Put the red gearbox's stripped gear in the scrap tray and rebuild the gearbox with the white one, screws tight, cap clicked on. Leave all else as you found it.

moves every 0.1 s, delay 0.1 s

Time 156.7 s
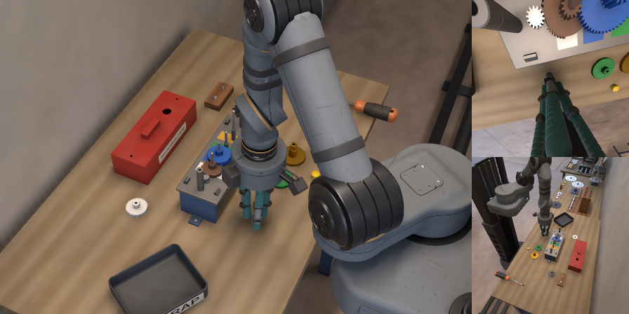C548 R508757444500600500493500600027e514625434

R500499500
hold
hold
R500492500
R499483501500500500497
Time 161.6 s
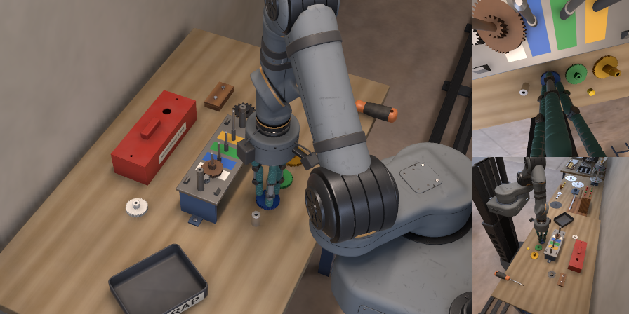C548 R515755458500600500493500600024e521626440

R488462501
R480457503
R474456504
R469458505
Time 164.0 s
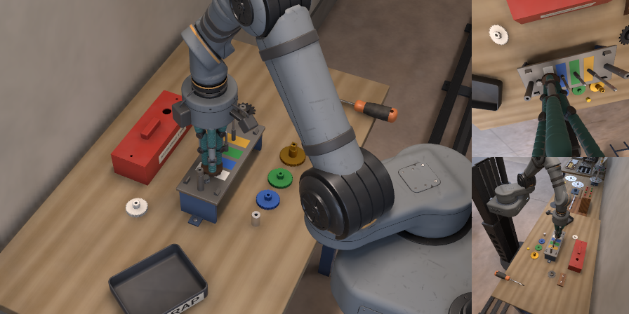C548 R487736463500600500493500600011e509620431

R500465500
R499466496
R496475491
R492487479
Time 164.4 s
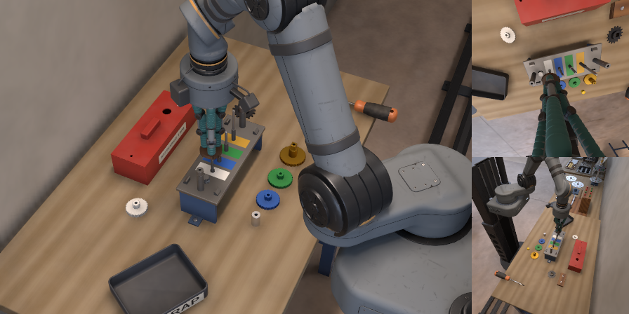C548 R487723462500600500493500600011e513613425

R488498468
R486505459
R485509455
R484513455
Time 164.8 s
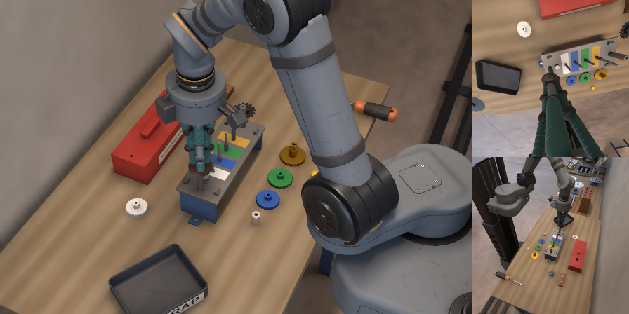C548 R480723445500600500493500600011e512611413

R484517455
R485519456
R485520457
R485520456e488513477
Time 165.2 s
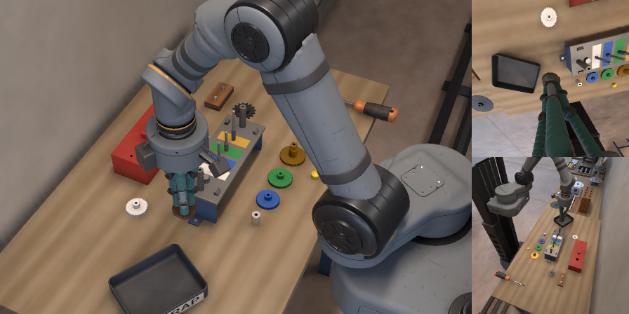C548 R474730428501600500493500600011e508613406

R485520457
R486519459
R487517464
R490513473
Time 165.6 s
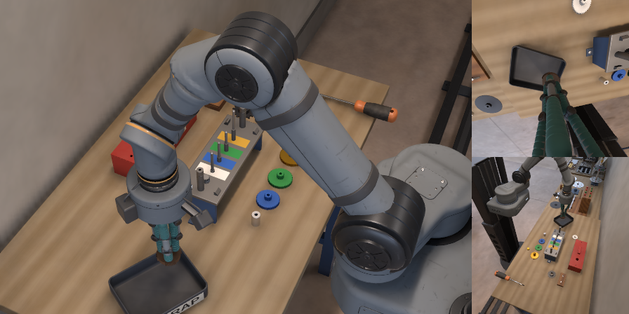C548 R467739409501600500493500600011e502618396

R494508482
R497503492
hold
R500500500
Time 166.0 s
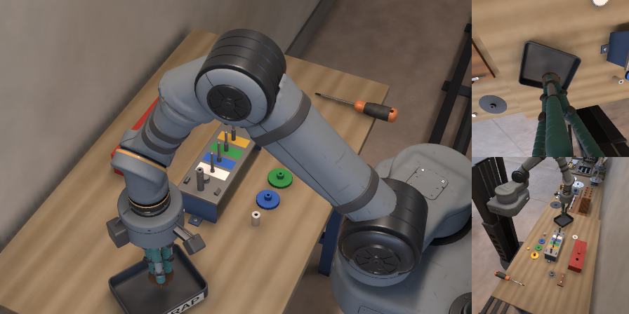C548 R465742403500600500493500600011e499621391

hold
hold
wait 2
R499505504
R498513506
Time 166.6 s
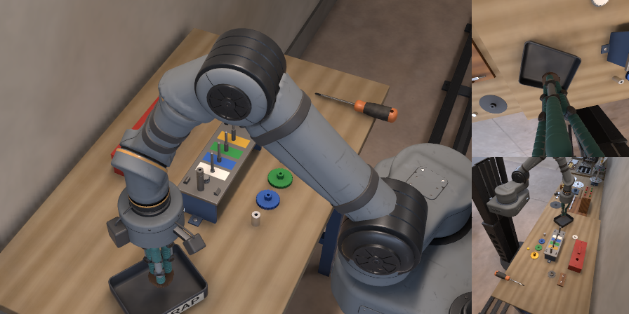C548 R465742403500600500493500600011e499621391

R498523506
R499529504
R500525502
R500517501
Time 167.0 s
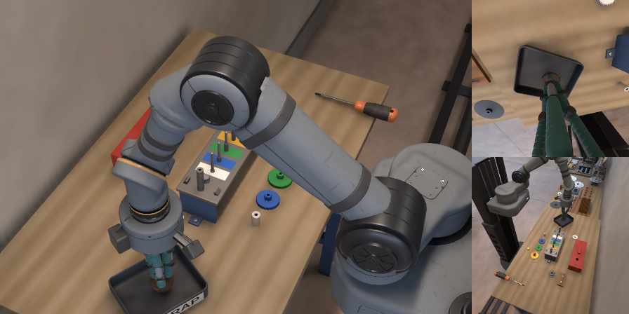C548 R464751405501600500493500600011e493627395

R500511500
R500507500500500500513
R500502500
hold
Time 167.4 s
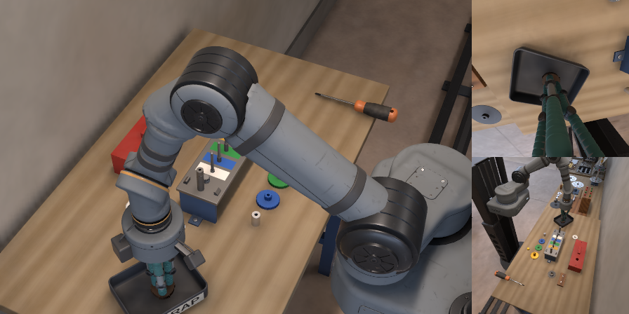C548 R464756405500600500493500600012e491631396

hold
hold
R500499500
hold
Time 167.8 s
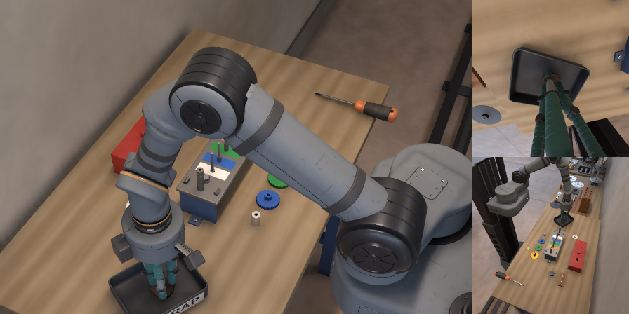C548 R465757405500600500493500600024e491631396

hold
hold
R500492500
R500483500
R499475503
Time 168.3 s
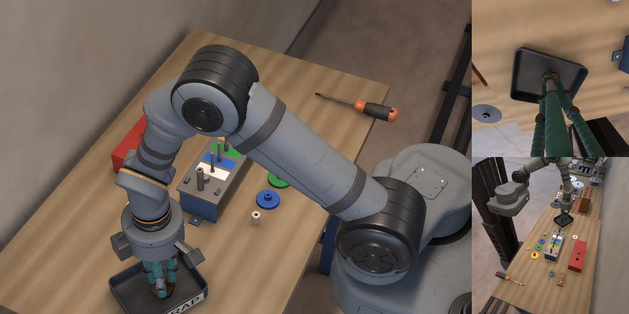C548 R464754405500600500493500600024e491630396

R498472509
R492479522
R487488535500500500500
R483494545
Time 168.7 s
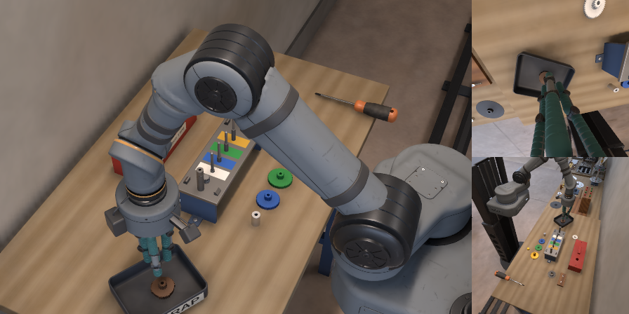C548 R462744412500600500493500600024e495623397

R481495550
R481494551
R482494551
R482495549
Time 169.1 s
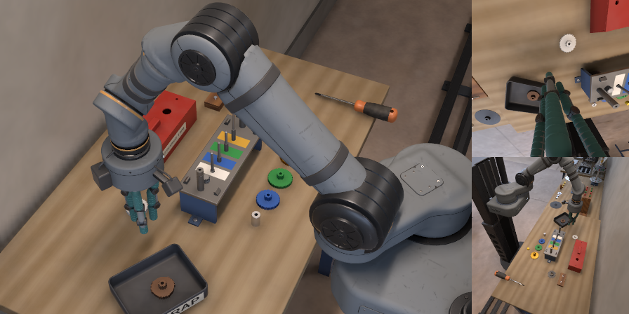C548 R454741434500600500493500600024e491626411

R483496546e492513529
R487501535
R492508523
R496514511
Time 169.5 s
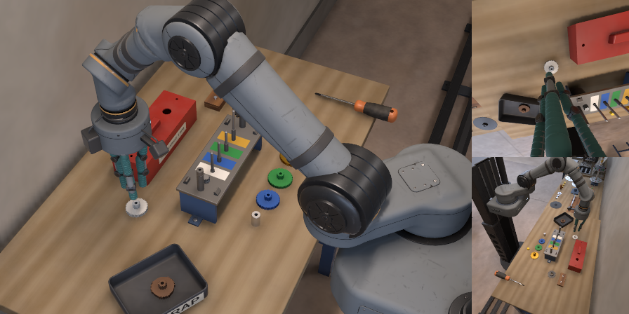C548 R448742453501600499493501600024e486632426

R498516503
R500510499
R500503500
hold
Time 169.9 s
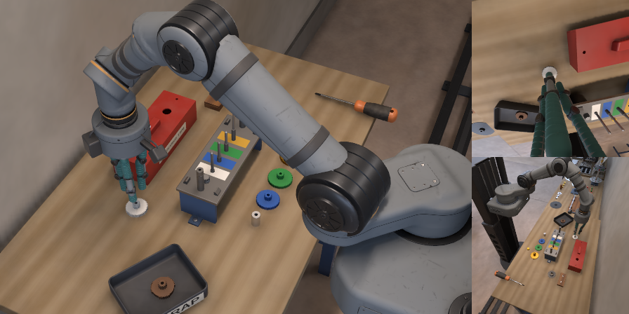C548 R448746453500600500493500600024e485635427

R500500500
hold
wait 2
R500506500
R500512500
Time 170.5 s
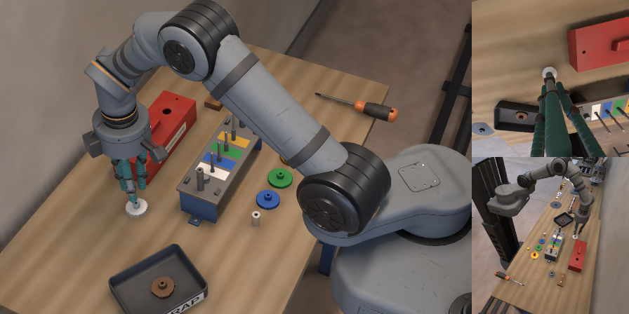C548 R448746453500600500493500600024e485635427

R500519500
R500523500
R501520500
R500513500500500500482
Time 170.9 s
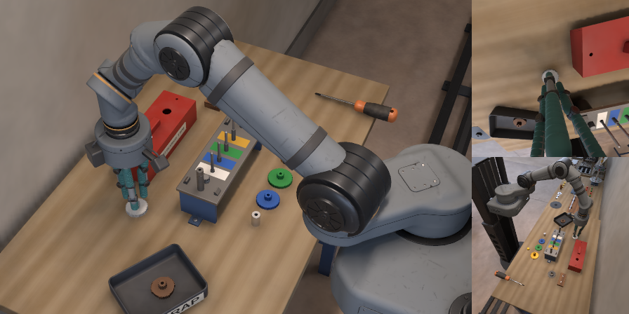C548 R448754453500600500493500600024e483640429

R500506500
R500502500
hold
R500500500
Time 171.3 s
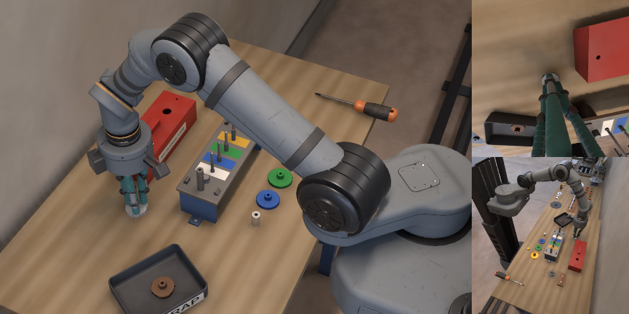C548 R448758453500600500493500600012e482642429

hold
hold
hold
hold
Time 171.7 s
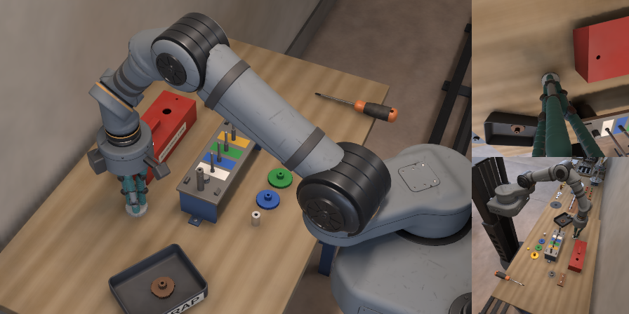C548 R448758453500600500493500600011e482642429

R500493500
R502485501
R510477503
R519470505500500500500
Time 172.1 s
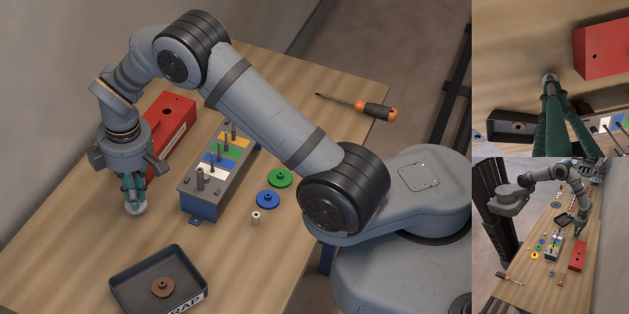C548 R448754454500600500493500600011e483640429

R527465507
R532464508
R534464508
R534464509
